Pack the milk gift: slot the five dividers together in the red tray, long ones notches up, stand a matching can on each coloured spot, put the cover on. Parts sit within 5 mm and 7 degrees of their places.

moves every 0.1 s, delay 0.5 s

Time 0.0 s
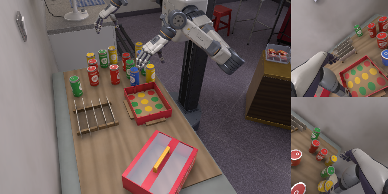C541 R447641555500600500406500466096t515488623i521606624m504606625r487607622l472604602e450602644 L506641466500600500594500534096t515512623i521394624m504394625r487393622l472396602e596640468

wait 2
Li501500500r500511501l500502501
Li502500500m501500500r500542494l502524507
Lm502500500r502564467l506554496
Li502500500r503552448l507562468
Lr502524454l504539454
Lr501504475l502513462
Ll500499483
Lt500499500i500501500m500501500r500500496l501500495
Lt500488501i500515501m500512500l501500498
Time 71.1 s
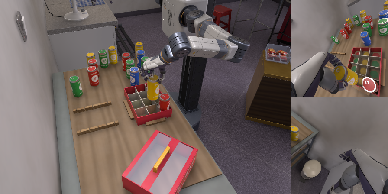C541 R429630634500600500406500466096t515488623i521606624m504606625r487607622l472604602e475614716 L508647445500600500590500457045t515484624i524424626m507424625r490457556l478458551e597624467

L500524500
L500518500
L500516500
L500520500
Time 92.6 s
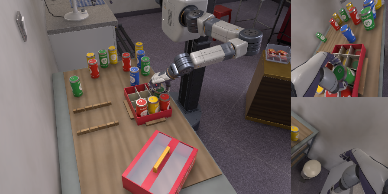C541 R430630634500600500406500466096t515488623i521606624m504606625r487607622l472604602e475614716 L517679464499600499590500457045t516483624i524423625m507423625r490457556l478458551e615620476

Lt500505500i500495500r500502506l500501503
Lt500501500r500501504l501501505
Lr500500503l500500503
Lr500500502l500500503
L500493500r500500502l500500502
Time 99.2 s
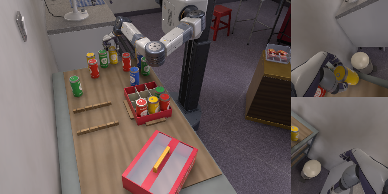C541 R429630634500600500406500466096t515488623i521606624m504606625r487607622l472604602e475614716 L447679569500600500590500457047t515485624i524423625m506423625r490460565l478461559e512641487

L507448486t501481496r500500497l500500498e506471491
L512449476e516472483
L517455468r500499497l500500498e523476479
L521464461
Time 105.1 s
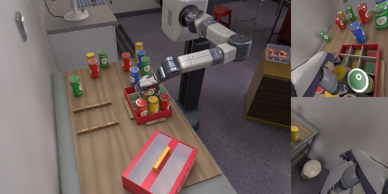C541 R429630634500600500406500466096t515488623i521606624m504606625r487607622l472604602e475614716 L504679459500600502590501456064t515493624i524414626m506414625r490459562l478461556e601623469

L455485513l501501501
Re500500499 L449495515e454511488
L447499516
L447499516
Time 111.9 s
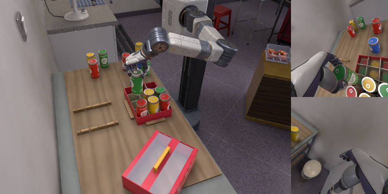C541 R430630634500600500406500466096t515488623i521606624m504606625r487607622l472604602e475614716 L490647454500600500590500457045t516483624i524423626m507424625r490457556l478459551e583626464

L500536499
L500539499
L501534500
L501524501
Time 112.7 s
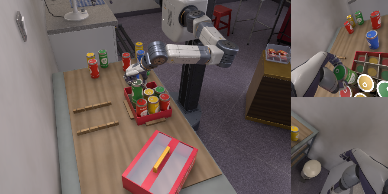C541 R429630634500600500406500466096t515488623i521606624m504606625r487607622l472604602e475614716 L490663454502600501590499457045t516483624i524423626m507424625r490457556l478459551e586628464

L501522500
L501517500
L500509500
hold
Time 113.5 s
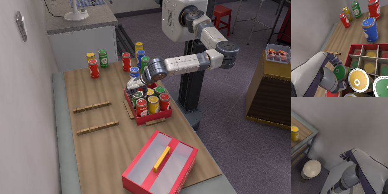C541 R429630634500600500406500466096t515488623i521606624m504606625r487607622l472604602e475614716 L490679454501600501590499457045t516483624i524423626m507424625r490457556l478459551e587629465

Lt500502500i500498500m500498500
Lt500504500i500496500m500496500
Lt500508500i500490500m500490500r500501502l500501501
L500501500t500508500i500492500r500503504l501502505
Lt500505500i500495500m500495500r500501505l500501504
Lt500501500r500501503
Lr500500502l500500502
Li499501500r500500502
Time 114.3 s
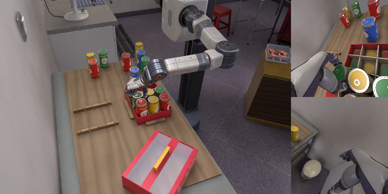C541 R430630634500600500406500466096t515488623i521606624m504606625r487607622l472604602e475614716 L490679454501600501590499457054t516488624i524419626m507419625r490457556l478459551e587629465

L500492500r500500502
L500478500r500500502l501500502
L496469507r500500502
L489468520r500500502
L481476535r500500502l500500502e489497497
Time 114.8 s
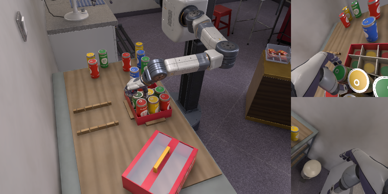C541 R429630634500600500406500466096t515488623i521606624m504606625r487607622l472604602e475614716 L490679454501600501590499457064t515493624i524414626m507414625r490459561l478461556e587629465

L476486544e485498496
L473493549r500501501e481501497
L472497550r500501501e477502496
L473498550e474504498
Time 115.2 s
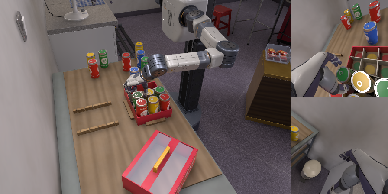C541 R430630634500600500406500466096t515488623i521606624m504606625r487607622l472604602e475614716 L489670455501600501590499457063t515493624i523414626m507414625r490459564l479461558e586628464

L473498550e469504498
L473499550e467503499
L472499550
L472500551500500501500
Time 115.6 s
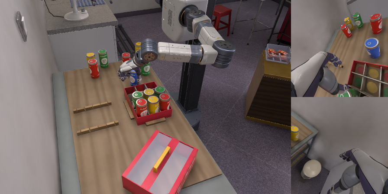C541 R430630634500600500406500466096t515488623i521606624m504606625r487607622l472604602e475614716 L479665474501600501590499457063t515493624i523414626m507414625r490459565l478461559e578628463

L473500551
L473500550
L473500549e455498510
L473501550
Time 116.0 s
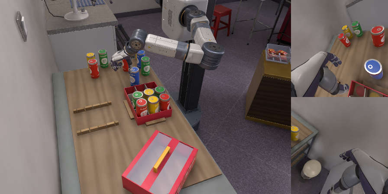C541 R430630634500600500406500466096t515488623i521606624m504606625r487607622l472604602e475614716 L468664494501600501590499457063t515493624i523414626m507414625r490460566l479461559e565629463

L473502550
L473503550
L473504550
L473505550
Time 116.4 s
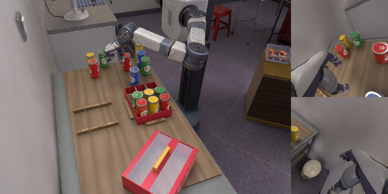C541 R430630634500600500406500466096t515488623i521606624m504606625r487607622l472604602e475614716 L457664515501600501590499457063t515493624i523414626m507414625r490460566l479461559e547630466

L473508550499500501500
L476511544e464502527
L482515533e474504522
L489513520e485505514
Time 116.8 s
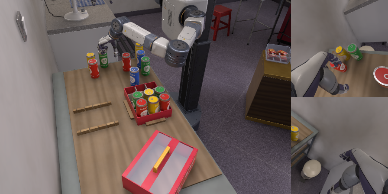C541 R430630634500600500406500466096t515488623i521606624m504606625r487607622l472604602e475614716 L446665535501600501590499457063t515493624i523414626m507414625r490460566l479461559e528631474

L496508509e494504506
Le499501501
hold
hold
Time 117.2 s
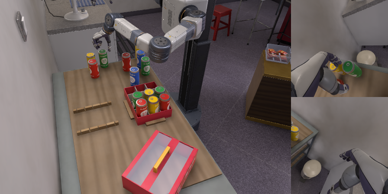C541 R429630634500600500406500466096t515488623i521606624m504606625r487607622l472604602e475614716 L435668554500600500590499457063t515493624i523414626m507414625r490460566l479461559e512632485

hold
hold
L500508500t500497500m500501500
L500516500t500491500i500503500m500504500r500500499l500500499
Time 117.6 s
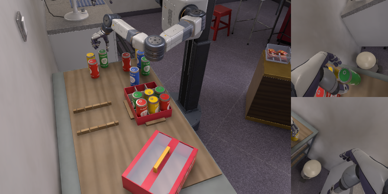C541 R430630634500600500406500466096t515488623i521606624m504606625r487607622l472604602e475614716 L434671558500600500590500457063t515493624i523414626m507414625r490460566l479461559e511633486

L500521500t500497500i500501500m500502500r499500500l501500500
L500519499t500490500i500505500m500506500r500500498l500500498
L500512500t500503500i500501500m499500500r500500501l500500501
L500505500m500499500
Lt500506500
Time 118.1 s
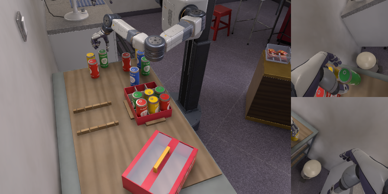C541 R430630634500600500406500466096t515488623i521606624m504606625r487607622l472604602e475614716 L434673558500600500590500457062t515491624i523415626m507415625r490460566l479461559e511635486

Lt500503500
Lt500501500
Lt500495500i500505500m500505500
L500500500
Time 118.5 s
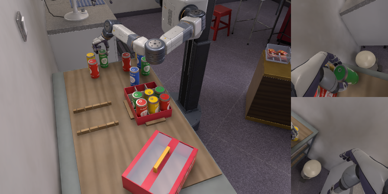C541 R429630634500600500406500466096t515488623i521606624m504606625r487607622l472604602e475614716 L434679558500600500590500457053t515486625i523418626m506418625r490460565l478461559e511637486

Lm500505500
L500501500t500496500i500505500m500505500
Lt500496500i500505500m500505500
Lt500501500i501500500m500505500
Lt500494499i500503499m500502499r500500499l501500499
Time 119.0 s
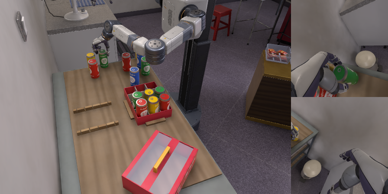C541 R430630634500600500406500466096t515488623i521606624m504606625r487607622l472604602e475614716 L434679558500600500590500457054t515488625i523420626m506419625r490460566l478461560e511637486

Lt501486498i499506499m500504499r500500497l501500497
Lt501479497i499509499m500507498
Li499509499r500500497
L500492500t501480497i499511499m500509498r500500497l501500497
L500479499i499511498r500500497
L503463496m499510497r500500497e501479496
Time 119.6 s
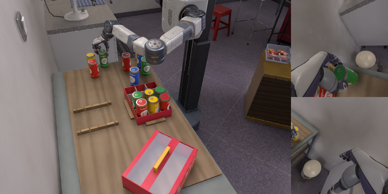C541 R429630634500600500406500466096t515488623i521606624m504606625r487607622l472604602e475614716 L434680558500600500590500457047t515486624i524423625m506424625r490460566l479461560e511637486

L510452490t502481496r500500497l500500498e507475491
Re499503500 L518450483e514475484
L525456475m500509498r500499497l500500498
L531465469
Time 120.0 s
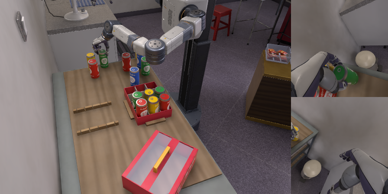C541 R429630634500600500406500466096t515488623i521606624m504606625r487607622l472604602e475614716 L434678558500600500590500457045t515484625i524423626m507424625r490460562l479461556e511636486

L534472465
L537480462r499499499l500499499
L539485461
L540489460e551498478
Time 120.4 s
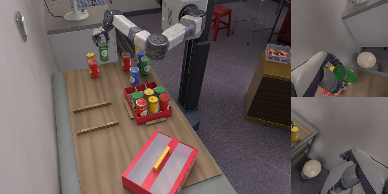C541 R430630634500600500406500466096t515488623i521606624m504606625r487607622l472604602e475615716 L439660553500600500590500457045t515484624i524424625m506425625r490460559l479461553e517627480

L539492461t501480496r500498499l500499499e553498481
L539494460e556500484
L539496460e556502488
L540499460e557501493
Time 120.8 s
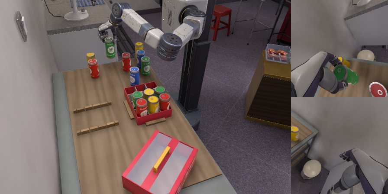C541 R429630634500600500406500466096t515488623i521606624m504606625r487607622l472604602e475614716 L453650538499600500590500457045t515484624i524424625m506425625r490459557l479460552e534624470

L540499460
L539499460
L539499461
L539500460
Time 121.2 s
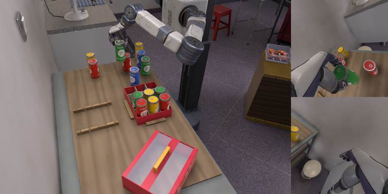C541 R429630634500600500406500466096t515488623i521606624m504606625r487607622l472604602e474614716 L469647522499600500590500457045t515484624i524424625m506424625r490457556l478459551e557625464

L540499460
L540499460
L539499461
L536499464
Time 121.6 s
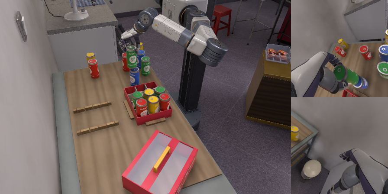C541 R429630634500600500406500466096t515488623i521606624m504606625r487607622l472604602e475614716 L485647505500600500590500457045t515484624i524424625m506424625r490457556l478459551e581625463

L530499469
L520500480e517502508
L509499491
hold
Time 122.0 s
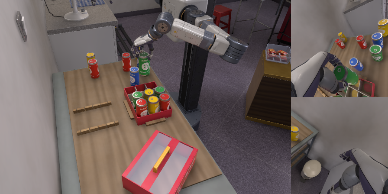C541 R430630634500600500406500466096t515488623i521606624m504606625r487607622l472604602e475614716 L502647489500600500590500457045t515484624i524424625m506424625r490457556l478459551e602624469

hold
hold
L499512500
L499525499501500500500
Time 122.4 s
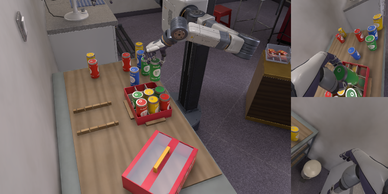C541 R430630634500600500406500466096t515488623i521606624m504606625r487607622l472604602e474615716 L513647478500600500590500457045t515484624i524424625m506424625r490457556l478459551e610624473

L499536499
L500538500
L501533501
L501524501
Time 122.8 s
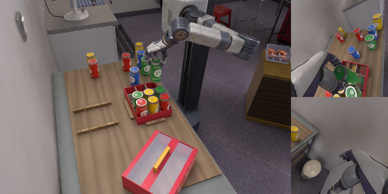C541 R429630634500600500406500466096t515488623i521606624m504606625r487607622l472604602e474615716 L513647478500600500590500457045t515484624i524424625m506424625r490457556l478459551e610624473

L500518500
L500517500
L500520500
L500524500
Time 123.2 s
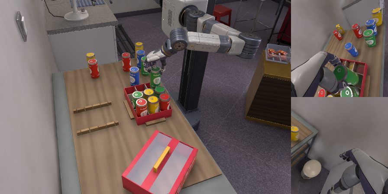C541 R429630634500600500406500466096t515488623i521606624m504606625r487607622l472604602e474615716 L512662477501600501590500457045t515484624i524424625m506424625r490457556l478459551e613623475

L500522500
L500517500
L500509501
hold
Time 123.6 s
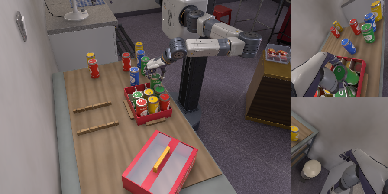C541 R429630634500600500406500466096t515488623i521606624m504606625r487607622l472604602e474615716 L512670477500600501590500457045t515484624i524424625m506424625r490457556l478459551e613622475

hold
hold
Lt500485498i499508499m500507498
L500500500t500495500i500503500m500502500
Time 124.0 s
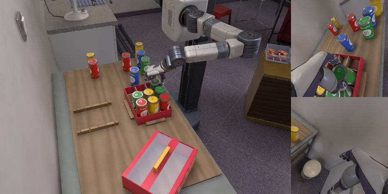C541 R429630634500600500406500466096t515488623i521606624m504606625r487607622l472604602e474615716 L512679477500600501590500457045t515484624i524424625m506424625r490457556l478459551e613622475

Lt500501500i500499500m500499500
Lt500503500i500497500m500497500
Lt500505500i500495500m500495500
Lt500508500i500491500m500490500r500500503l500500503
Lt500506500i500493500m500492500r500501504l500501503
Lt500503500m500495500r500502507l501502506
Lm500499500l500501504
Lt500499500r500500503l500500503
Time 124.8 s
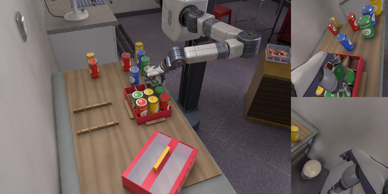C541 R429630634500600500406500466096t515488623i521606624m504606625r487607622l472604602e474615716 L512679478500600501590500457050t515487625i524422626m506422625r490457556l478459551e613622475

L500498500r500500502l500500502
L500486500r500500502l501501502
L498472501r500501503l501501502e501503500
L489465508r500500502e492505495
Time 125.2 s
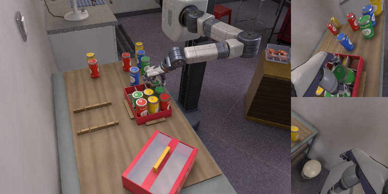C541 R429630634500600500406500466096t515488623i521606624m504606625r487607622l472604602e474615716 L512679477500600501590500457064t515493625i524414626m506414625r490459561l478460556e613622475

L477467517r500501501
L464479526
L456491531
L453498534
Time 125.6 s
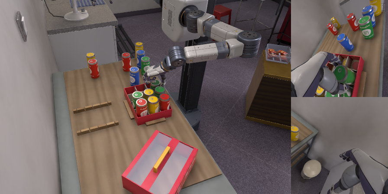C541 R429630634500600500406500466096t515488623i521606624m504606625r487607622l472604602e474615716 L512675477500600501590500457063t515492625i524414626m506414625r490459565l478461559e613622475

L454500535
L454500534
L454500534e442504490
L454500534
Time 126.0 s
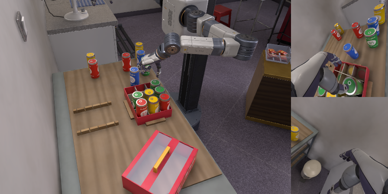C541 R430630634500600500406500466096t515488623i521606624m504606625r487607622l472604602e474615716 L502664485500600501590500457063t515492625i524414626m506414625r490460566l479461559e601625469

L454500534
L454500535
L454500534
L454501534
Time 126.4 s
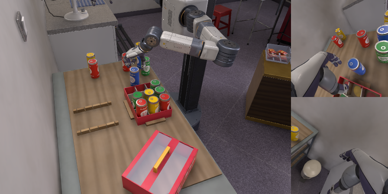C541 R430630634500600500406500466096t515488623i521606624m504606625r487607622l472604602e474615716 L483664499501600501590500457063t515492625i524414626m506414625r490460566l479461559e577628463

L454501534e444500516
L454501534e445497520
L453502534e449498522
L454504534
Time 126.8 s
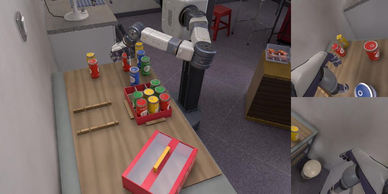C541 R429630634500600500406500466096t515488623i521606624m504606625r487607622l472604602e474614716 L464664514501600501590500457063t515492625i524414626m506414625r490460566l479461559e553629464

L454504534
L455506533499500501500
L457509532
L465513526
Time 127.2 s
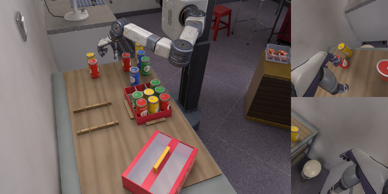C541 R429630634500600500406500466096t515488623i521606624m504606625r487607622l472604602e475614716 L444664528501600501590500457063t515492625i524414626m506414625r490460566l479461559e530629472

L475515518
L487511509
hold
L500501500
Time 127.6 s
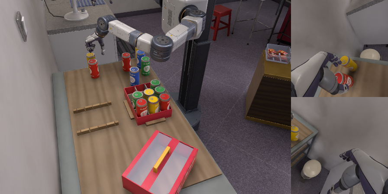C541 R429630634500600500406500466096t515488623i521606624m504606625r487607622l472604602e474614716 L425666542500600500590500457063t515492625i524414626m506414625r490460566l479461559e511630485

hold
hold
L500508500t500498500i500501500m500501500e501501499
L501516500t500492500i500504500m500504500r500499498l500499499e501504499
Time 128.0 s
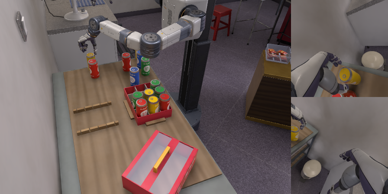C541 R429630634500600500406500466096t515488623i521606624m504606625r487607622l472604602e474614716 L416671548500600500590500457063t515492625i524414626m506414625r490460566l479461559e506632491

L501520500t500497500i500501500m500502500r500499500l500499500
L500518500t501490499i500505500m500506499r500500498l500500499
L500511500t500502500i500500499m501500500r500500501l500500501
L500504500t500503500i500500499m500499500
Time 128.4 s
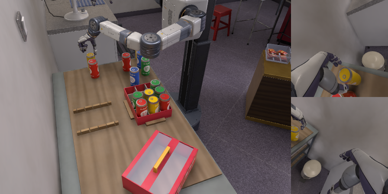C541 R429630634500600500406500466096t515488623i521606624m504606625r487607622l472604602e475614716 L416671549500600500590500457063t515492625i524414626m506414625r490460566l479461559e506632491

L500501500t500506500i500498500
Lt500503500
Lt500501500
Lt500495500i500505500m500505500
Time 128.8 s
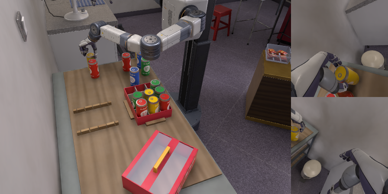C541 R429630634500600500406500466096t515488623i521606624m504606625r487607622l472604602e474615716 L417679548500600500590500457052t515485624i524418626m506418625r490460565l479461559e506635491

L500501500
Lt500495500i500505500m500505500
Lt500496500i500505500m500505500
Lt500496500i500505500m500505500
Lt500501500i500501500m500501500
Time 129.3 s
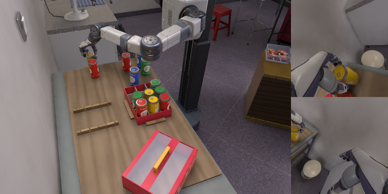C541 R429630634500600500406500466096t515488623i521606624m504606625r487607622l472604602e474615716 L416679548500600500590500457057t515489624i524417625m506417625r490459566l478461560e506635491

Lt500493499i500502500m500502499r500500499l501500499
Lt501485498i499505499m500505498r500500497l501500497
Lt501480497i499508499m500508498
Li499509499r500500497
L500492500t501481497i499511499m500510498r500500497l500500498
L500479500l500500498
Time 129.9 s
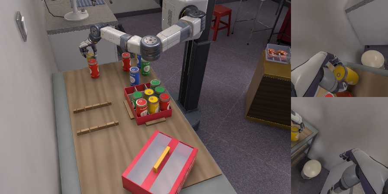C541 R429630634500600500406500466096t515488623i521606624m504606625r487607622l472604602e474615716 L416679549500600500590500457048t515486625i524423625m506423625r490459566l479461560e506635491

L499462500r500500497l501499498
L500449501i499510498r500500497l501499498
Re500499500 L503443499e499471501
L507444495r500499497l500500498e503471497
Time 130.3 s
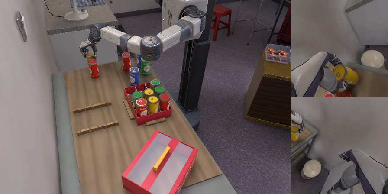C541 R429630634500600500406500466096t515488623i521606624m504606625r487607622l472604602e474615716 L417679548500600500590500457045t515483624i524423626m506423625r490460562l479461556e506635491

L515452486e510476490
L526463476l500500498e521485480
L535476467e531492472
L539488463t502480496r499499499l500499499e537499469
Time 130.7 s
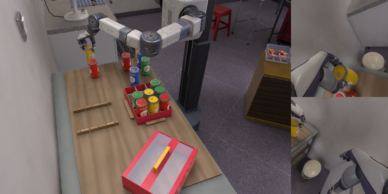C541 R429630634500600500406500466096t515488623i521606624m504606625r487607622l472604602e474614716 L417661548500600500590500457045t515484625i524424626m506424625r490460559l479460554e506627491

L541496462e540503470
L541499462e544506471
L541499462e546504474
L541499463
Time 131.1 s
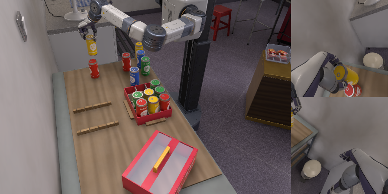C541 R429630634500600500406500466096t515488623i521606624m504606625r487607622l472604602e474615716 L426645540499600500590500457045t515484625i524424625m506424625r491459557l479460552e514620484

L542500463
L542499462
L542499462
L541499462
